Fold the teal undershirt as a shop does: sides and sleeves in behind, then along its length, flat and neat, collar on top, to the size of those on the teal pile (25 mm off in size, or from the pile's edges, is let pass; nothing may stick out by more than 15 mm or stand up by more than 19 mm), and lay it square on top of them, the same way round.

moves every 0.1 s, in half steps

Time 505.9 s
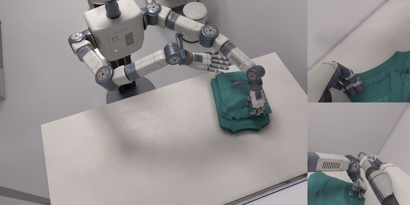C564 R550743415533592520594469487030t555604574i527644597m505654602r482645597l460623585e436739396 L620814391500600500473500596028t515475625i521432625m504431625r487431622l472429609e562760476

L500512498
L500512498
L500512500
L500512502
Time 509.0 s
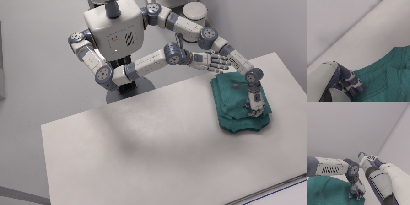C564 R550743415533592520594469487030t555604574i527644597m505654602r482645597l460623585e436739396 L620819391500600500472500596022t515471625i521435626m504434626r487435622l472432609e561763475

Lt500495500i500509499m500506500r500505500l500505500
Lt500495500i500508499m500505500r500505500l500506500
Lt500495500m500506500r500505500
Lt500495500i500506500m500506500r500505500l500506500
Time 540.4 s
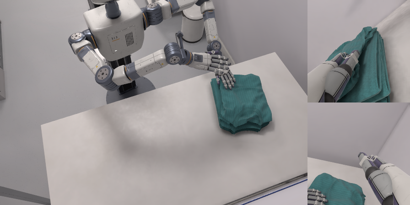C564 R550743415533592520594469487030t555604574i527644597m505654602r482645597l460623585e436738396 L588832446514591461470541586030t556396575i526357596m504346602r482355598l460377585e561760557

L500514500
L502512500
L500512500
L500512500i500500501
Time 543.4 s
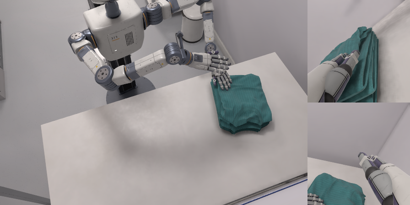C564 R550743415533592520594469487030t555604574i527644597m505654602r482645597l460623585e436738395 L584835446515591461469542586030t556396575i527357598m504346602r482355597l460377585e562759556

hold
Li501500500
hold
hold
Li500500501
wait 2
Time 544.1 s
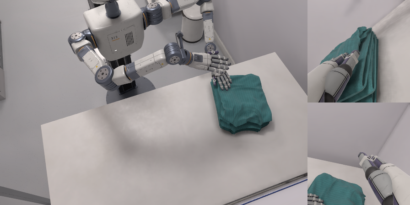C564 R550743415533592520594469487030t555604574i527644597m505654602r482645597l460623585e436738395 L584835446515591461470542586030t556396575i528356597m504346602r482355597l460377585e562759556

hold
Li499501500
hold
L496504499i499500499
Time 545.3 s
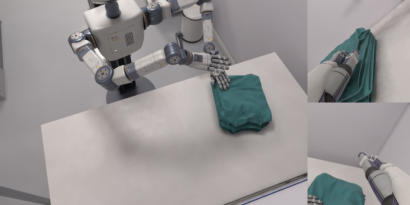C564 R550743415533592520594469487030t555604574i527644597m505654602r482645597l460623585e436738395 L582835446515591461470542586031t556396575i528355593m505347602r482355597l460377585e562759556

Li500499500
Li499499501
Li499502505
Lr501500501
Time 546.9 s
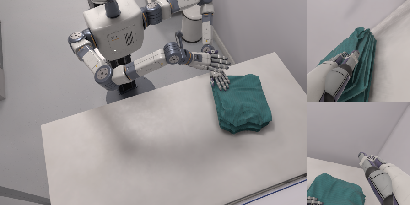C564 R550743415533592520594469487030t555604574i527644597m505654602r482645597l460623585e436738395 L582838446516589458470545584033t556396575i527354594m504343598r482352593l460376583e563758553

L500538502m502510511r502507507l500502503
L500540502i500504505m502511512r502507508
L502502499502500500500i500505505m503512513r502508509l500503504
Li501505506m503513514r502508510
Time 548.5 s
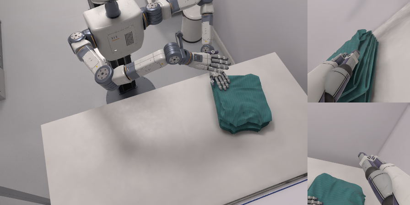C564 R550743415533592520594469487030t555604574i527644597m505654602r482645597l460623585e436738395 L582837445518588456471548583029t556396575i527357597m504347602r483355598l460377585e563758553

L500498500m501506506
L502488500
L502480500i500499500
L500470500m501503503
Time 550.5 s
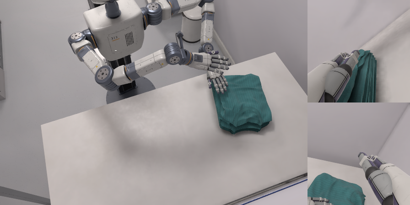C564 R550743415533592520594469487030t555604574i527644597m505654602r482645597l460623585e436738395 L573821432514590459471543585030t556396575i526357596m504347602r482355598l460377585e565757550

L470498452
L472498452502502500500
L472500452504502501500
L472500452
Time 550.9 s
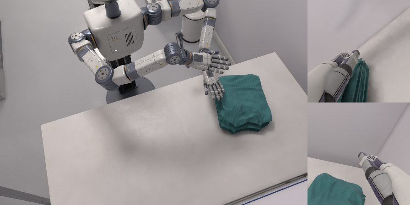C564 R550743415533592520594469487030t555604574i527644597m505654602r482645597l460623585e436738395 L566821421512591461473541587030t556396575i526357596m504347602r482355598l460377585e568757539

L475500451500502500500
L475502449500504500500
L474506446
L470510444500502500500
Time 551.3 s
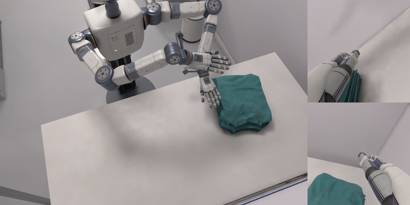C564 R550743415533592520594469487030t555604574i527644597m505654602r482645597l460623585e436738395 L561822410511591461474541587030t556396575i526357596m504347602r482355598l460377585e571758526

L471516442500502500500
L473520442
L478524447500502500500
L482526455
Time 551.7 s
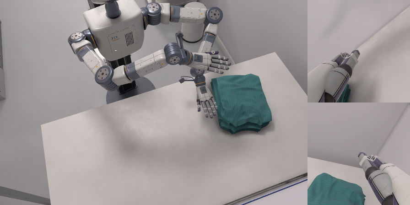C564 R550743415533592520594469487030t555604574i527644597m505654602r482645597l460623585e436738395 L555827398510591461475540588030t556396575i526357596m504347602r482355598l460377585e571761512

L488530462500502500500
L494532472
L500534482
L504538491
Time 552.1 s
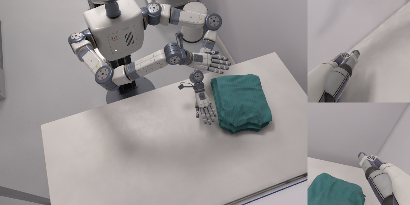C564 R550743415533592520594469487030t555604574i527644597m505654602r482645597l460623585e436738395 L554834392510592461476540588030t556396575i526357596m504347602r482355598l460377585e570765504

L505532495
L507524497
L507512497
L509504498
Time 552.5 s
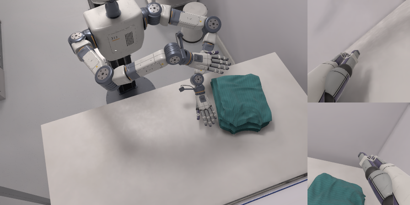C564 R550743415533592520594469487030t555604574i527644597m505654602r482645597l460623585e436738395 L556838392510591461476541588030t556396575i526357596m504347602r482355598l460377585e570769503

L511500498
L511500498
L511500498
L511498496
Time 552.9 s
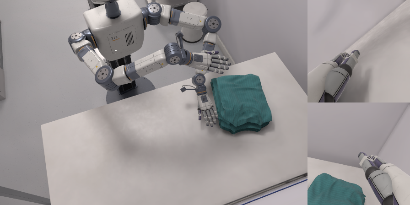C564 R550743415533592520594469487030t555604574i527644597m505654602r482645597l460623585e436738395 L558839391510591461476541588030t556396575i526357596m504347602r482355598l460377585e570769503

L511498496
L511500496
L511500498
L509498498
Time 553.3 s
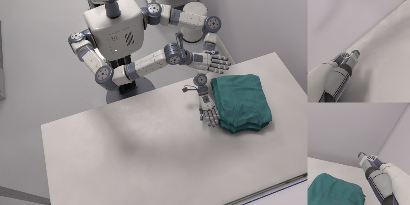C564 R550743415533592520594469487030t555604574i527644597m505654602r482645597l460623585e436738395 L560838391510591461476541588030t556396575i526357596m504347602r482355598l460377585e570768503

L511498496
L511498496
L509498496
L509498496
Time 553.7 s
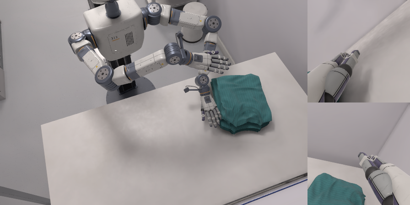C564 R550743415533592520594469487030t555604574i527644597m505654602r482645597l460623585e436738395 L563838390510591461476541588030t556396575i526357596m504347602r482355598l460377585e570768503

L509498496
L509498498e500494498
Le500494498
hold
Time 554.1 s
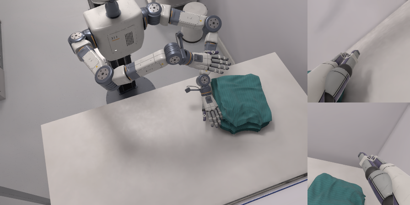C564 R550743415533592520594469487030t555604574i527644597m505654602r482645597l460623585e436738395 L564837389510591461476541588030t556396575i526357596m504347602r482355598l460377585e570767503

hold
L494498501
L485496503
L483492504
L482486508
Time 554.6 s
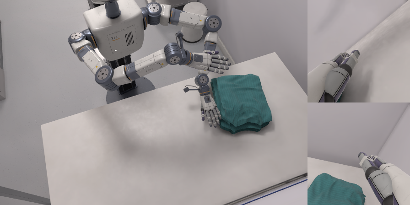C564 R550743415533592520594469487030t555604574i527644597m505654602r482645597l460623585e436738395 L562837390510591461476541588030t556396575i526357596m504347602r482355598l460377585e570767503

L489474512502502500500
L495464513506502501500
L501456513506500501500
L502452511506500501500e504452507
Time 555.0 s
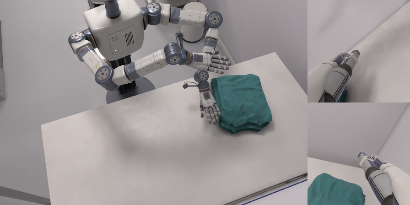C564 R550743415533592520594469487030t555604574i527644597m505654602r482645597l460623585e436738395 L560831392510592463476538589030t556396575i526357596m504347602r482355598l460377585e571761505

L504458509508500502500
L509468506
L515480508506500501500
L525486508506500501500
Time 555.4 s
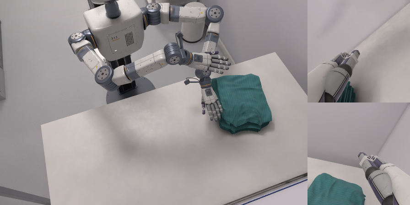C564 R550743415533592520594469487030t555604574i527644597m505654602r482645597l460623585e436738395 L562822395509594467476534591030t556396575i526357596m504347602r482355598l460377585e571753507

L537488511506500501500
L546492515506500501500
L552492516506500501500
L554492517506500501500e500484516
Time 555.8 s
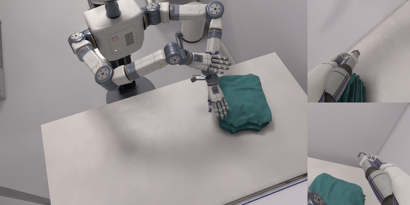C564 R550743415533592520594469487030t555604574i527644597m505654602r482645597l460623585e436738395 L570821397508595471476530592030t556396575i526357596m504347602r482355598l460377585e571748509

L552494516504500501500e501494515
L550496516504500501500e501496515
L540496514506500501500e500496508
L533498510e500494502
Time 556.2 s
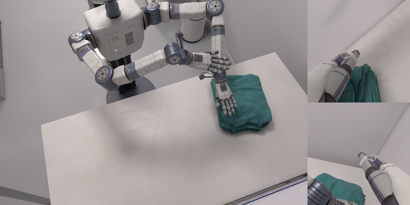C564 R550743415533592520594469487030t555604574i527644597m505654602r482645597l460623585e436738395 L581819401506597475475526593030t556396575i526357596m504347602r482355598l460377585e571747512

L521504507504500501500e500500500
L512512503504500501500e500506498
L503518503504500501500e501512496
L500518500e501514496
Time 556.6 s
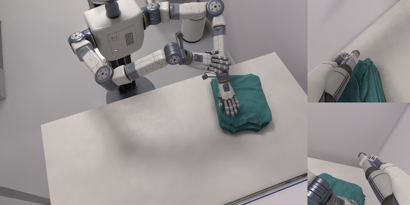C564 R550743415533592520594469487030t555604574i527644597m505654602r482645597l460623585e436738395 L584821402506597477475523594030t556396575i526357596m504347602r482355598l460377585e571748512

L500512500e500508498
Le500504498
hold
hold
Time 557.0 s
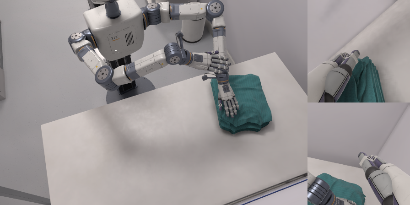C564 R550743415533592520594469487030t555604574i527644597m505654602r482645597l460623585e436738395 L584823402506597478475523594030t556396575i526357596m504347602r482355598l460377585e571749512

L500502500
L500506500
L500510500
L500512500
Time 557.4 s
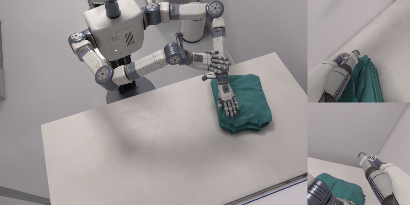C564 R550743415533592520594469487030t555604574i527644597m505654602r482645597l460623585e436738395 L584824402506597478475523594030t556396575i526357596m504347602r482355598l460377585e571750511

L500510500
L500510500
L500512500
L500512500
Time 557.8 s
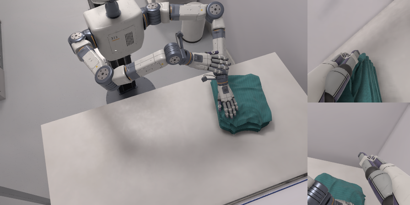C564 R550743415533592520594469487030t555604574i527644597m505654602r482645597l460623585e436738395 L584827402506597478475523594030t556396575i526357596m504347602r482355598l460377585e572751511

L500510500
L500512500
L500512500
L500512500
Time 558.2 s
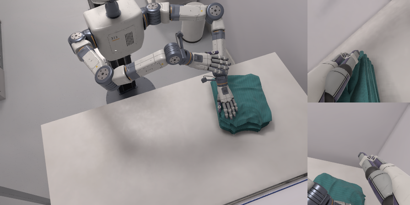C564 R550743415533592520594469487030t555604574i527644597m505654602r482645597l460623585e436738395 L584829402506597478475523594030t556396575i526357596m504347602r482355598l460377585e572752510

L500512500
L500512500
L500510500
L500512500i500500501
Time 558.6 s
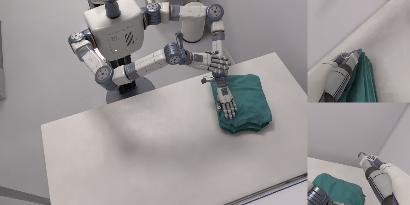C564 R550743415533592520594469487030t555604574i527644597m505654602r482645597l460623585e436738395 L584831402506597477475523594030t556396575i526356596m504346602r482355598l460377585e572754510

L500514500502500500500
L500514500
hold
L500502498500500500500i500502502
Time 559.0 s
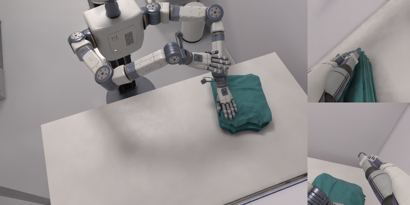C564 R550743415533592520594469487030t555604574i527644597m505654602r482645597l460623585e436738395 L584832402506597477475524594032t556396575i527355595m504345600r482355597l460377585e572755510

L500502500502500500500m500503503
hold
Li500502502
Lm500502503
L500504500m500503503
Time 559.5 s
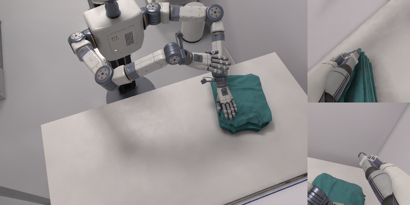C564 R550743415533592520594469487030t555604574i527644597m505654602r482645597l460623585e436738395 L584832402506597477475524594030t556396575i527356596m504346601r482355597l460377585e572755510

hold
Lm500503503
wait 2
L500504500504500501500i501502502
L501504496m500503504
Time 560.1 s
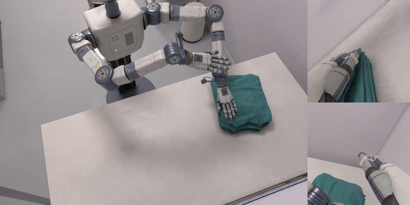C564 R550743415533592520594469487030t555604574i527644597m505654602r482645597l460623585e436738395 L584832402506597477475524594030t556396575i527357597m504346601r482355597l460377585e572755510

L501504494
L502506492
L504506493
L504506491i500500501
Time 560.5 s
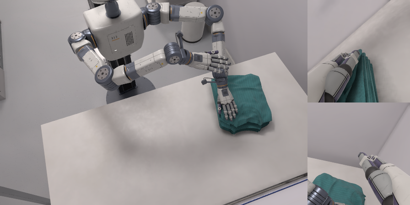C564 R550743415533592520594469487030t555604574i527644597m505654602r482645597l460623585e436738395 L585832401506597477475524594029t556396575i527358597m504347603r482355597l460377585e571754508

L502506490
L502506490i499500501m500502502
L502506492
L502504492i499500500
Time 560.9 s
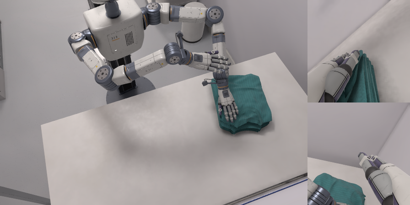C564 R550743415533592520594469487030t555604574i527644597m505654602r482645597l460623585e436738395 L586832399506597477475524594030t556396575i527356597m504347603r482355597l460377585e571754506

L502504492i499501501m500501501
L502504492
L501504494i500501500
Li500501500
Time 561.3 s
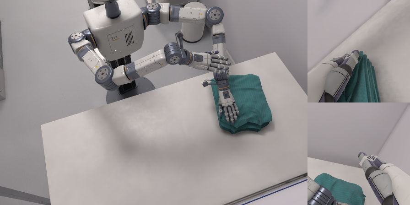C564 R550743415533592520594469487030t555604574i527644597m505654602r482645597l460623585e436738395 L586832397506597477475524594029t556396575i526358599m504348603r482355597l460377585e571754504

Li500501499
L500506500i501501499m500499500
Li501501498
L500506500m500499499
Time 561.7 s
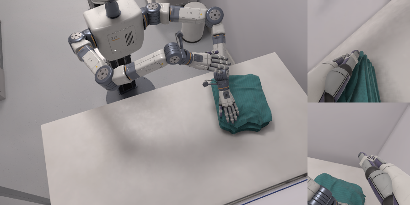C564 R550743415533592520594469487030t555604574i527644597m505654602r482645597l460623585e436738395 L586832397506597477475524594029t556396575i526358599m504347603r482355597l460377585e571754504

Li501498494m500499499
hold
Li500499498
Li500500501m500501501
Li500501503
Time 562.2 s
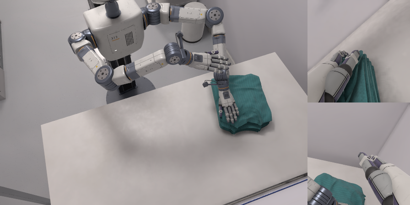C564 R550743415533592520594469487030t555604574i527644597m505654602r482645597l460623585e436738395 L586832397506597478475523594031t556396575i527356593m504346601r482355597l460377585e571754504

Li500501503m500501500
Li500502504m500501500
Lm500501500
Li500501502m500501500
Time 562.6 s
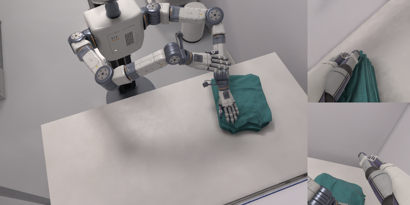C564 R550743415533592520594469487030t555604574i527644597m505654602r482645597l460623585e436738395 L586832397506597478475523594030t556396575i527357596m504347601r482355597l460377585e571753504

hold
L500500500m500500501
L500492500
L500482500
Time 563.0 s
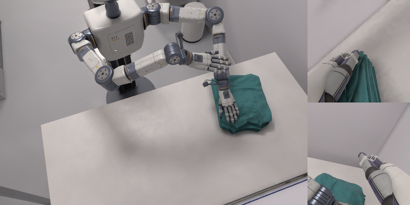C564 R550743415533592520594469487030t555604574i527644597m505654602r482645597l460623585e436738395 L586831397506597478475523594030t556396575i527357597m504347602r482355597l460377585e571753504

L500476500
L500476500
L500476500i500499499e502500511
L502478500
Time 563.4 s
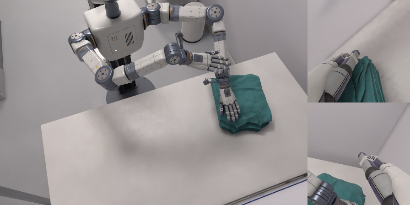C564 R550743415533592520594469487030t555604574i527644597m505654602r482645597l460623585e436738395 L586826397506597478475523594030t556396575i527357597m504347602r482355598l460377585e571751505

L511480505500498500500
L521476507502498499500
L523478507502498499500
L525478508502498499500
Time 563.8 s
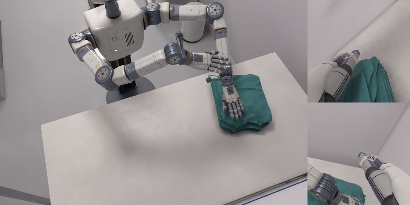C564 R550743415533592520594469487030t555604574i527644597m505654602r482645597l460623585e436738395 L590822399507598479474522594030t556396575i527356596m504347602r482355598l460377585e571749507

L524480510504496499500
L525478508
L525478508502498499500
L523480507502498499500
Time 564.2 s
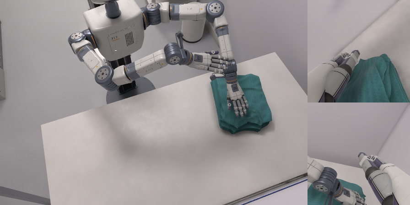C564 R550743415533592520594469487030t555604574i527644597m505654602r482645597l460623585e436738395 L596817401508598482472520594030t556396575i527356596m504347602r482355598l460377585e571748509

L514488503
hold
L500500500
hold
L502500500
L508502500498500500500
